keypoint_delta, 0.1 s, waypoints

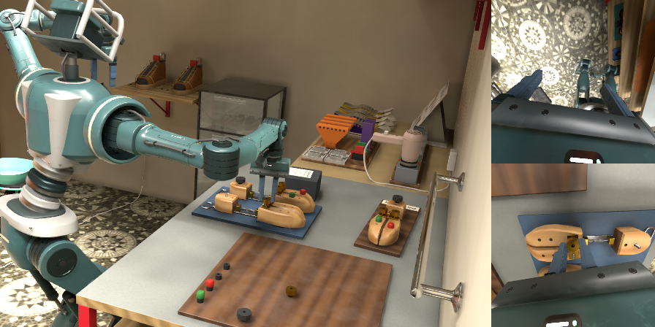R 110 636 1566, -1 100 -1, -99 -1 16, 24. L -473 412 2006, 0 100 0, 70 0 -72, 110. Base. Camera 728, 2 32 95, 100 -7 0

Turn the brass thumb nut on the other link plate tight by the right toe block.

R499500499495499502506500499
